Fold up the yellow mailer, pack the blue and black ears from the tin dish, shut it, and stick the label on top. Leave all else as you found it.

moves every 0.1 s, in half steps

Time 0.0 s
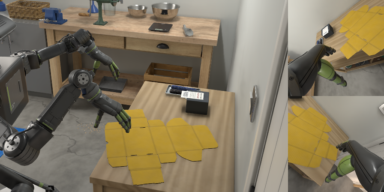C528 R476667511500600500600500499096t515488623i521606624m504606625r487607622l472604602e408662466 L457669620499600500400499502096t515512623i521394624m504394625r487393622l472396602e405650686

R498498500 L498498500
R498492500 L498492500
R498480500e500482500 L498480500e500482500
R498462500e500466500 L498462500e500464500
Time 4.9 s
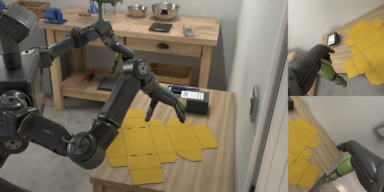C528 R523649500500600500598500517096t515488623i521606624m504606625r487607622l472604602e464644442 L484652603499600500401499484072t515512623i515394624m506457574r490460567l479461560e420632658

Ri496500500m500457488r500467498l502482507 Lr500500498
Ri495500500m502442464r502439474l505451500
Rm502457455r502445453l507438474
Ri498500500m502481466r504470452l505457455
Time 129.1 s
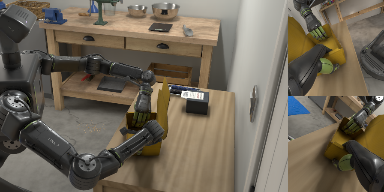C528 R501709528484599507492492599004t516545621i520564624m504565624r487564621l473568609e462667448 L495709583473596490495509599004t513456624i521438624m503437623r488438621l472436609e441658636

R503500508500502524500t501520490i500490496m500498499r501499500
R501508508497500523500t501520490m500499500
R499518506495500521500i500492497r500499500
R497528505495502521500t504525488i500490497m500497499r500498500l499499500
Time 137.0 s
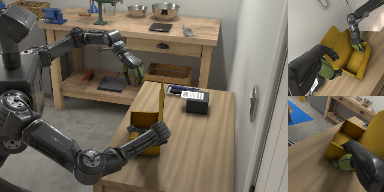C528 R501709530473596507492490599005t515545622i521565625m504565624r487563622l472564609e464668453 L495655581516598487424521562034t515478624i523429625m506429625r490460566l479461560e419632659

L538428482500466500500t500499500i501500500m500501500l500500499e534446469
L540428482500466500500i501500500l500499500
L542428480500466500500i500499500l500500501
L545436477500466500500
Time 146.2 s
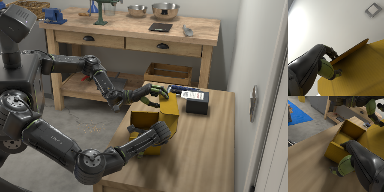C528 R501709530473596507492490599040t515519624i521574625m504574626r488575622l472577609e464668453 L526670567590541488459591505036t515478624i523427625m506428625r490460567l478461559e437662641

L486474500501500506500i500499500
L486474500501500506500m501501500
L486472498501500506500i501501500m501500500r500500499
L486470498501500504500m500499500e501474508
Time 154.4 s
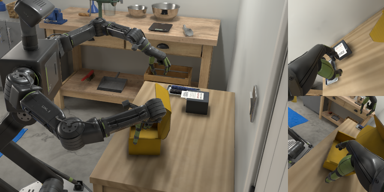C528 R499687532472596506502494600096t515487623i524606624m506607626r491540567l479539560e446656480 L526668638517598496403517520036t515478624i524428625m506428625r490460566l478461559e441629701

hold
R498498498
hold
hold
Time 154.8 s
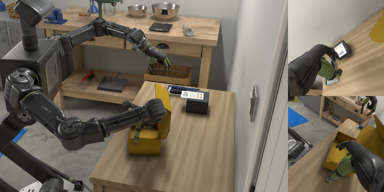C528 R499687532472596506502494600096t515487623i524606624m506607626r491540567l479539560e446656480 L526668638517598496403517520036t515478624i524428625m506428625r490460566l478461559e441629701

R497496494502504502500t500501501i500498501m500499500 L503500506498496500500t500499500i500501500m500501500
R493488469509522509500t500512501i500485501m500488499 L521506531492474499500t500496500i499502500m500502500
R489478441518544515500i500489501 L541514559486452498500t501484497i499508499m500508498r500500498l501500499
R487474425525554521500t500514501i500489500m500489500 L549520572482440499500t500495499i499503499m500503499r499500500l501500500
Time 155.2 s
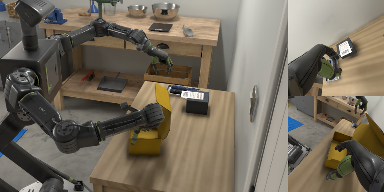C528 R498685526468593517518488598083t515497624i524594626m506597625r491540567l479539560e441657475 L531670644518598494402518501027t515473624i523431625m506431625r490460565l479461559e441631701

R487474423526556523500t500512500i500490499m500488500 L551520573482438499500t502484496i499509498m500509498r500500498l500500499
R492476428523556521500t500513500i500489500m500488500 L551520575482438499500t500507502i501498501m500499502r500500501l500500501
R497476436523556521500t500511500i500489500m500488500 L551520575482438499500m500498501e525506478
R508480446525554521500t500511500i500489500m500488500 L551520575482438499500m500496501e530502471
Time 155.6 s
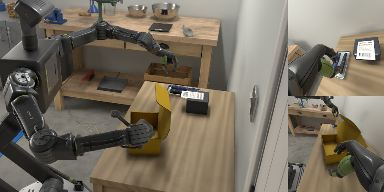C528 R496680512468582547558478578056t515512624i524582625m506583625r491540567l479539560e426658464 L542675660522597489412515455023t516471624i524433625m506433625r490460565l479461559e445633698

R522482456525554521500t500503500i500495500m500495500e458496476 L549522574482438499500
R536488470523556521500t500502500i500496500m500495500 L543534571482438499500
R548490481523556521500t500503500 L536546567484438498500
R557496492523556521500t500507499i500496499m500496499r500500499l500500499 L527558563484438498500
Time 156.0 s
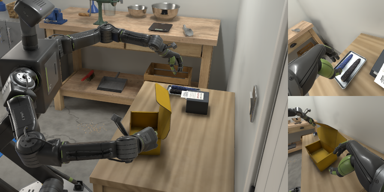C528 R504676505480566572587478543044t515517624i524575625m506575625r491540567l479539560e419658460 L552682675528595488442506419028t515475625i524432626m506432625r490460566l479461559e453636690

R564494499523556521500t500503500i500499500m500499500 L520560556483444496500
R567494500523556521500 L509540535490464497500
R567496502523556521500
R565496503523556521500t500499500
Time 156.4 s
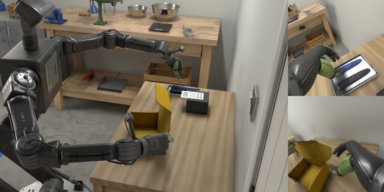C528 R520675505504551586599490501040t515520624i524574625m506574625r491540566l478539559e418659460 L556691683532594488466500406028t515475625i524432626m506432625r490460566l479461559e457641685

R559494503523552519500e510486501
R537494505514532510500 L498498502500500500500
R512496502505512503500 L498498502
hold
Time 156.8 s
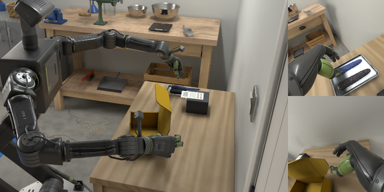C528 R529674505521542588597500477040t515519624i524574625m506574625r491540566l478539559e419657460 L556691683532594488466500406028t515475625i524432626m506432625r490460566l479461559e457641685

hold
hold
R498498502
hold
R498500502
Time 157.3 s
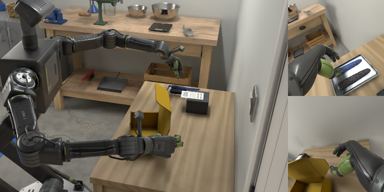C528 R529674506521542588597500476040t515519624i524574625m506574625r491540566l478539559e419657460 L556691683532594488466500406028t515475625i524432626m506432625r490460566l479461559e457640685

hold
hold
hold
L507534491500496500500
L517568481500492500500
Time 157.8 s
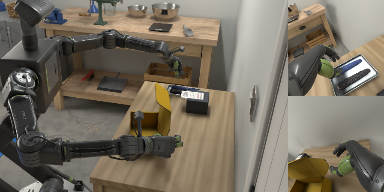C528 R529674506521542588597500476040t515519624i524574625m506574625r491540566l478539559e419657460 L556693682532594489467500406028t515475625i524432626m506432625r490460566l479461559e458642683

L523580480
L521566489
L513550494
R496496503 L510534497
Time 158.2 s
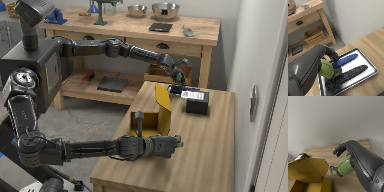C528 R529675505521542588597500476040t515519624i524574625m506574625r491540566l478539559e419657460 L561708679532594490469500405028t515475625i524432626m506432625r490460566l479461559e462650674

L504516499
hold
L498504502m500498501
hold
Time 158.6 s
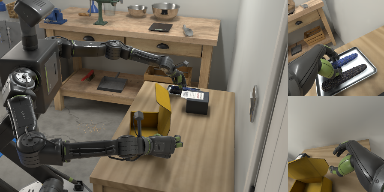C528 R529675505521542588597500476040t515519624i524574625m506574625r491540566l478539559e419657460 L562710679533594490469501405027t515475625i524432626m506434624r490460566l479461559e463651672

Lm500497502
L496504503t500494500i500506500m500502502
Lm500503501
Lt500494500i499506500m500505500
